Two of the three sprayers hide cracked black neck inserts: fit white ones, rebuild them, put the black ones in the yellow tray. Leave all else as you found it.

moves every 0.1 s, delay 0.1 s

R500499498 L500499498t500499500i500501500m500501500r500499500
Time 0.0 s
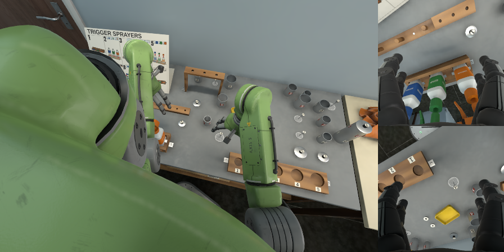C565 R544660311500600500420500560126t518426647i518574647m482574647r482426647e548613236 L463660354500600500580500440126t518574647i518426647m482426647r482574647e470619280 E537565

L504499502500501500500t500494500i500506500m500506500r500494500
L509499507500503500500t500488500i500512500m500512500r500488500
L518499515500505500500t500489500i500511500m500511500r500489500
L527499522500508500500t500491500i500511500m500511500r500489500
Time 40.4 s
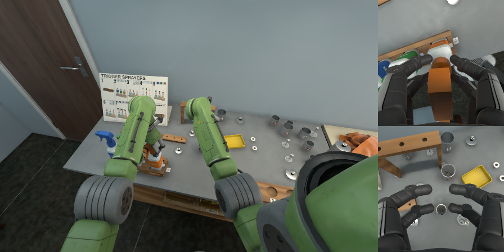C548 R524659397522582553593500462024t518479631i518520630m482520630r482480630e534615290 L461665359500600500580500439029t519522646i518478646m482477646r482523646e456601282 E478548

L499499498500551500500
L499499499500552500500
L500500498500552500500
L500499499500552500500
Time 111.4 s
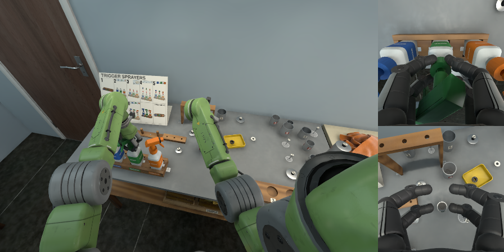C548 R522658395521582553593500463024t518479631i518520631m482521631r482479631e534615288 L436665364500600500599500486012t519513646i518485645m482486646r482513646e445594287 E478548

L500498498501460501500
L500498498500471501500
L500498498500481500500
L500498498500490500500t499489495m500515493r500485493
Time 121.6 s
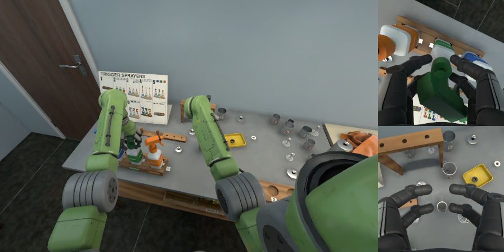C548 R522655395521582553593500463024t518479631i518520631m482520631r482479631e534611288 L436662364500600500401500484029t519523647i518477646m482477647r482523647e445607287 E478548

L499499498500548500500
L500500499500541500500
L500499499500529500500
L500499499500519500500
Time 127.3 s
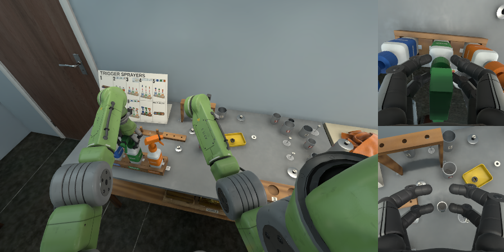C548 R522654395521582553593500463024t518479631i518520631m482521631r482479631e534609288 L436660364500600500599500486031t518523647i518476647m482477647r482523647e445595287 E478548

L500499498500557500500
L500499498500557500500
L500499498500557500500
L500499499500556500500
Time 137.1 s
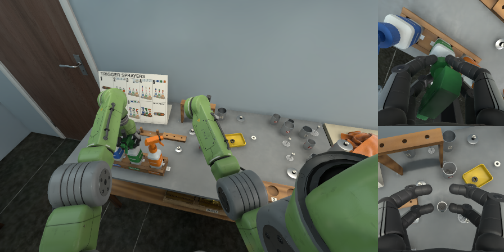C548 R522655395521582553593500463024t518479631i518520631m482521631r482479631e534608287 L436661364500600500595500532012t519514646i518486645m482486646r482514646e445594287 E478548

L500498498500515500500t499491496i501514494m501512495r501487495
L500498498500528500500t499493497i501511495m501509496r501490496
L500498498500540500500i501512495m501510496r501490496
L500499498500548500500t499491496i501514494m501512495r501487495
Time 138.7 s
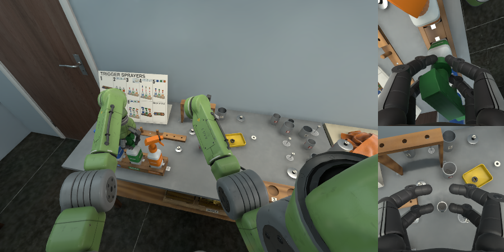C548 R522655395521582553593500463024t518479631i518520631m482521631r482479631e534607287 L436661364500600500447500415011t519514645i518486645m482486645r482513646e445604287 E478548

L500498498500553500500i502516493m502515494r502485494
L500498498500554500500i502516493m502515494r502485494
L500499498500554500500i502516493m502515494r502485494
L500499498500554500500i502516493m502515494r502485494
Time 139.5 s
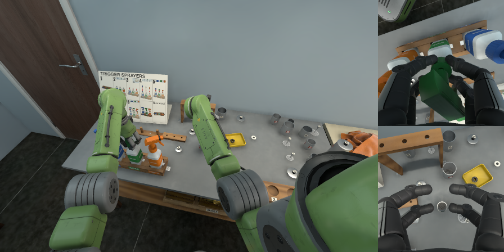C548 R522655395521582553593500463024t518479631i518520631m482520631r482479631e534607287 L436661364500600500418500557011t519514645i518487645m482487646r482514646e445608287 E478548

L500499498500552500500i502516493m502515494r502485494
L500499498500547500500i502516493m502515494r502485494
L500498498500540500500i502516493m502515494r502485494
L500498498500529500500i502516493m502514494r502485494
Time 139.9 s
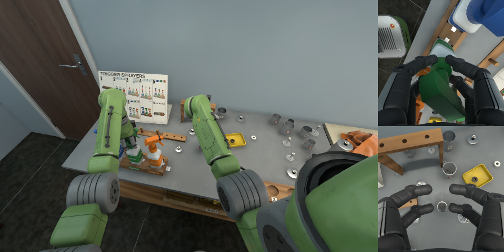C548 R522655395521582553593500463024t518479631i518520631m482521631r482479631e534607288 L436661364500600500474500597011t519514645i518487645m482487646r482514646e445610288 E478548

L500499498501519500500t499491496i502514493m502512495r502486494
L500499498501510500500t499489495i502516492m502514494r502484493
Lt499492496i502514494m502512495r502487495
Lt499494498i502510496m502509497r502490497
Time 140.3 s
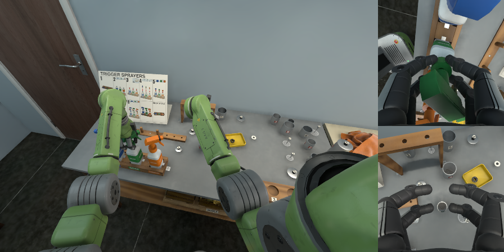C548 R522655395521582553593500463024t518479631i518520631m482521631r482479631e534607288 L436661364500600500499500600011t519514645i518487645m482487646r482514646e445611288 E478548

Li502510496m502509497r502490497e499507505
Li502510496m502509497r502490496
Lt499493497i502510496m502509497r502490496
Lt499495498i502508497m502507498r502492497
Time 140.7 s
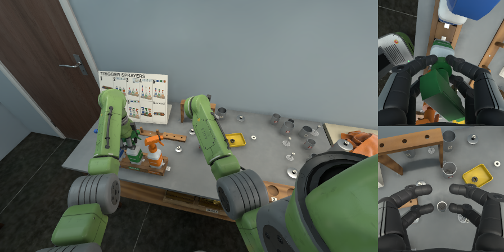C548 R522655395521582553593500463024t518479631i518520631m482521631r482479631e534607288 L436661364500600500498500600012t519515646i518486645m482486646r482514646e445612288 E478548

Lt500498499i501503499m501502499r501497499
Lt500501500i500499500m500499500r500501500
L500499498500499501500t500501500i500499500r500501500
L500499498500496501500t500502500i500499500m500498500r500502500
L500499498500484500500t500503500i500498500m500498500r500503500
L500499498500471500500t500506500i500494500m500493500r500508500
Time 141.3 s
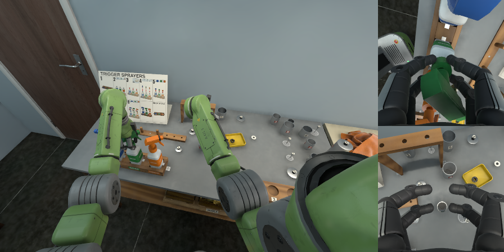C548 R522655395521582553593500463024t518479631i518520631m482520631r482479631e534607288 L436661364500600500496500600016t519517646i518485645m482485646r482516646e445612288 E478548

L500499498500463500500t500512500i500486500m500488500r500513500
L500498499500462500500t500509500i500488501m500490500r500512500
L500492499500475500500i500493501r500506500
L500484498500490500500t500501501r500501500
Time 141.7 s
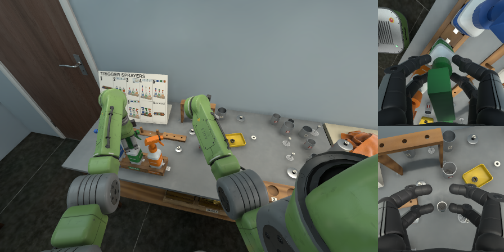C548 R522655395521582553593500463024t518479631i518520631m482521631r482479631e534607288 L436661364500600500451500587038t519527646i518474646m482474646r482527646e445610288 E478548

L500474498
L500465498
L500455499500499500500
L499452499500496500500
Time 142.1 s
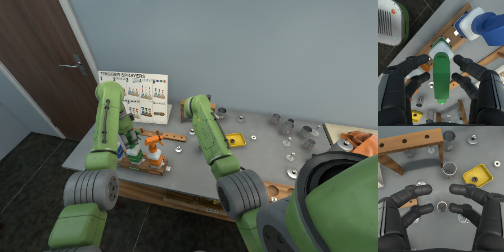C548 R522655395521582553593500463024t518479631i518520631m482521631r482479631e534607288 L436652364500600500444500583041t519528647i518472646m482472646r482528646e445605289 E478548

L494462500500484500500
L488478500500470499500
L484491501500459499500
L481497502500454500500
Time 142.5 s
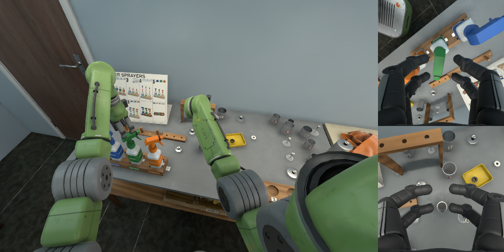C548 R522655395521582553593500463024t518479631i518520631m482521631r482479631e534607288 L433637365500600500427500568041t519528647i518472646m482472646r482528646e443595290 E478548

L481500502500452500500e490490505
L481500502500451500500e490492506
Re499501502 L481501502500451500500e490490505
L482501502500452500500
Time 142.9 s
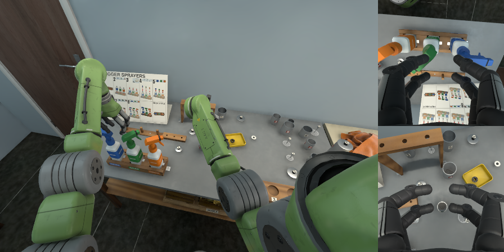C548 R522655395521582553593500463024t518479631i518520631m482521631r482479631e534607288 L426636366500600500400500507041t519528647i518472646m482472646r482528646e440590291 E478548

L482502502500452500500
L482503502500452500500e490492504
L482502502501452501500e490495504
L482503501501453501500e490499505
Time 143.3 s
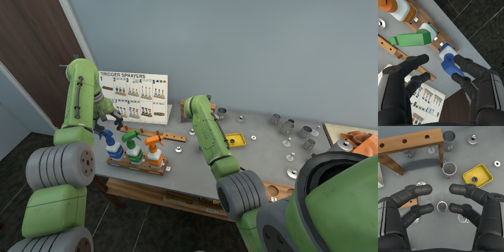C548 R522655395521582554593500463024t518479631i518520631m482520631r482479631e534608288 L418638368500600499419500442041t519528647i518472646m482472646r482528646e436585293 E478548

Re499496503 L484501502501459500500e491498505
L487502500500466500500e492497505
L491499500500475500500e494494503
L495502499500484500500
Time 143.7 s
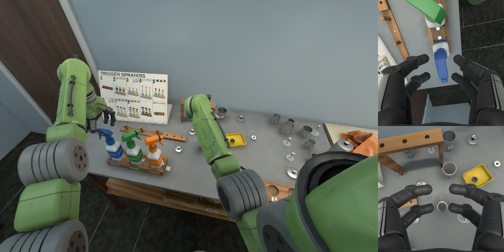C548 R522654395521582554593500463024t518479631i518520631m482520631r482479631e534607287 L412638369500600500465500406041t519528647i518472646m482472646r482528646e432584294 E478548

L498500499501492500500
hold
L500499498
L500499498500500500500
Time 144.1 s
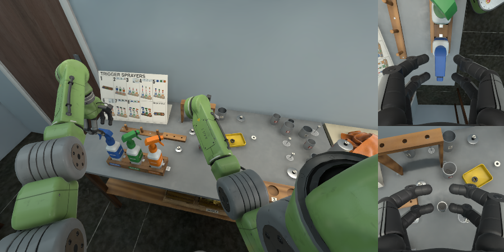C548 R522655395521582553593500463024t518479631i518520631m482521631r482479631e534607287 L410639369500600500480500402041t519528647i518472646m482472646r482528646e431583294 E478548

hold
hold
Re499494502 L500507498
L500515498
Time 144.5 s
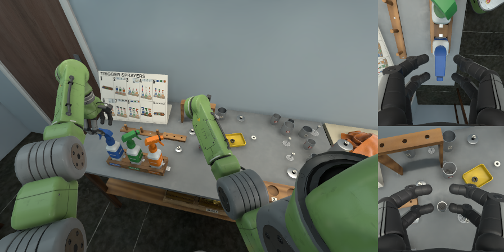C548 R522655395521582553593500463024t518479631i518520631m482521631r482479631e534607288 L410639369500600500481500402041t519528647i518472646m482472646r482528646e431583295 E478548

L501527498
L501536498
L501540499
L500537499
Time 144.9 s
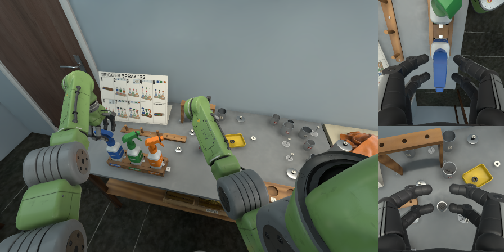C548 R522656395521582553593500463024t518479631i518520631m482521631r482479631e534607288 L410651369500600500481500402041t519528647i518472646m482472646r482528646e431589295 E478548

L500528499
L500518498
L501508498
hold
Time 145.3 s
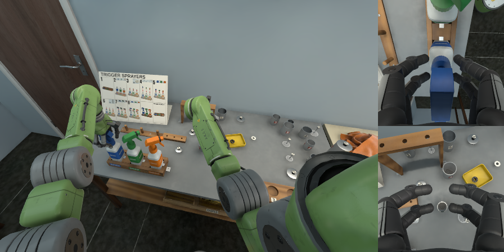C548 R523656395521582553593500463024t518479631i518520631m482521631r482479631e534607287 L410663369500600500480500402041t519528647i518472646m482472646r482528646e431594295 E478548

L500499498
hold
Lt500496499i500502500m500502500r500498500
L501499498500499500500t500491499i500508500m500508500r500492500
L501499498500497500500t500488500i500512500m500511500r500488500
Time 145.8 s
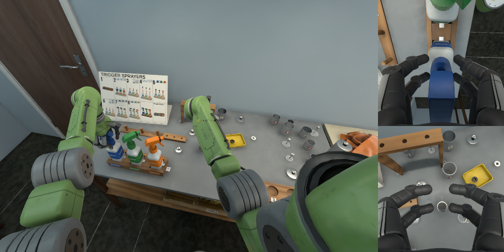C548 R522656395521582553593500463024t518479631i518520631m482521631r482479631e534607288 L410664369500600500480500402041t519528647i518472646m482472646r482528646e431594295 E478548

Lt500490500i500512500m500511500r500488500
Lt500498499i500504499m500504499r500496499
Lt500493498i500510497m500511497r500490497
Lt500488495i500516493m500516493r500484493
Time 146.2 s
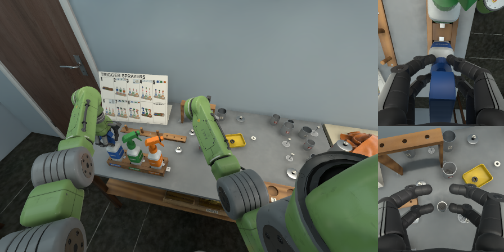C548 R522656395521582553593500463024t518479631i518520631m482521631r482479631e534607287 L410664369500600500483500401017t519516646i518483646m482483646r482517647e431594295 E478548

L500498498500499500500t500491497i500512495m500513495r500487495
L500498498500498500500
L501498498500493500500i500509497m500511496r500489496
L501498497501485500500
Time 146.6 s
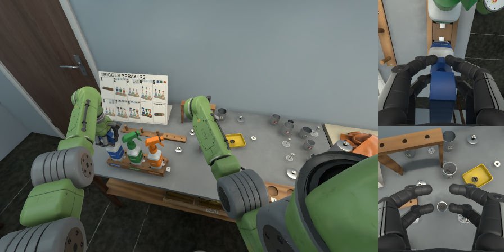C548 R523656395521582553593500463024t518479631i518520631m482520631r482479631e534607287 L410665369500600500484500401011t519514645i518486645m482486645r482515645e431594295 E478548

L500498497501472500500t499492497i500511496m500513495r500487495
L500498498500460500500t499493498i500510497m500511496r500489496
Re499499502 L501497498500452500500i500510496e500496503
L501497498500448501500t500492497i500511496m500512496r500488496
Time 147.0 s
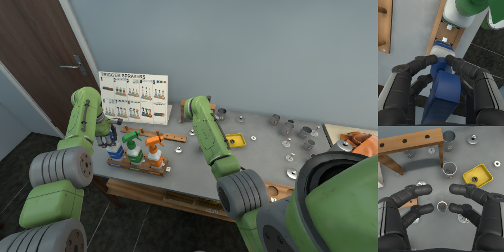C548 R523656395521582553593500463024t518479631i518520631m482520631r482479631e534607287 L410665369500600500513500401012t519514645i518486645m482485645r482514645e431592295 E478548

L500498498500446500500t500490496i500512495m500515494r500487495
L500498498500445500500t500489495i500514494m500517493r500484493
L501498497500445500500i500515493
L501498497500445500500r500483492
